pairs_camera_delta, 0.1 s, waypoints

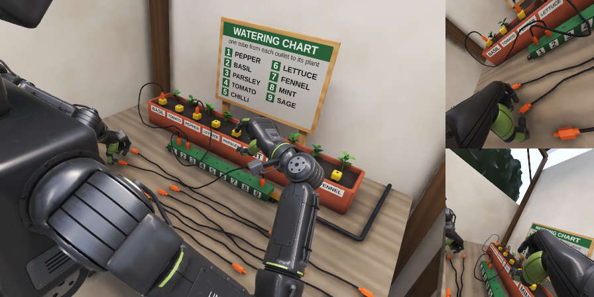R 44 -24 781, -50 16 85, -11 -99 12, 22, tips 15 21 124, 15 72 125, 7 44 74, -10 40 66, -21 39 60. L -356 39 1042, -8 83 55, -33 50 -80, 20, tips 17 -22 107, 17 -71 108, 6 -44 74, -10 -40 66, -22 -39 59. Base. Camera 664, 8 -83 -56

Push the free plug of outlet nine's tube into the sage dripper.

R: position x=+0 y=-1 z=+0 rotation rx=-0.3 ry=-0.3 rz=+0.2 grip=-1 thumb thumb_x=+0 thumb_y=+1 thumb_z=+0 index index_x=+0 index_y=+0 index_z=+0 middle middle_x=+0 middle_y=+0 middle_z=+0 ring ring_x=+0 ring_y=+0 ring_z=+0 little little_x=+0 little_y=+0 little_z=-1 | L: position x=-1 y=+12 z=+15 rotation rx=+0.1 ry=+0.0 rz=-0.1 grip=-3 thumb thumb_x=+0 thumb_y=-1 thumb_z=+0 index index_x=+0 index_y=+5 index_z=+0 middle middle_x=+0 middle_y=+0 middle_z=+0 ring ring_x=+0 ring_y=+0 ring_z=+0 little little_x=+1 little_y=+1 little_z=+0 | base forward=+0 left=+0 turn_left=+0.0
